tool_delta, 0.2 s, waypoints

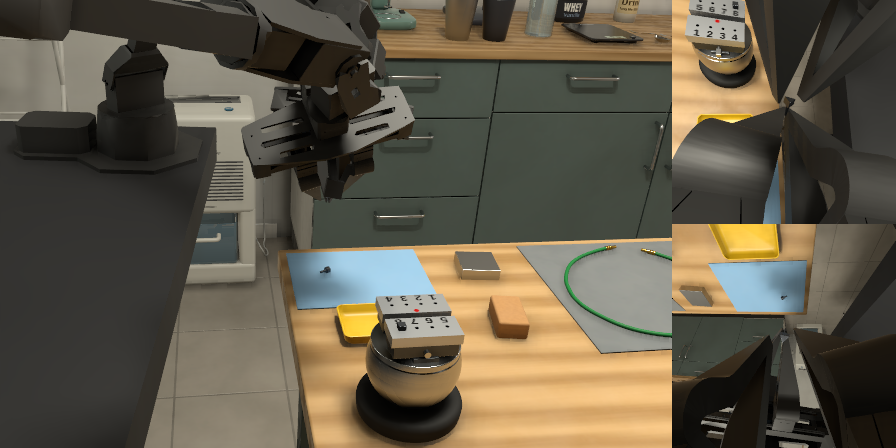R 7 291 672, 2 80 59, -93 23 -28, 19. L 9 307 694, -11 73 -67, -99 -6 10, 2. Camera 473, 2 44 90, 100 -5 0

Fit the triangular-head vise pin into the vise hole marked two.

R500500503501500500500 L500501500500500500499
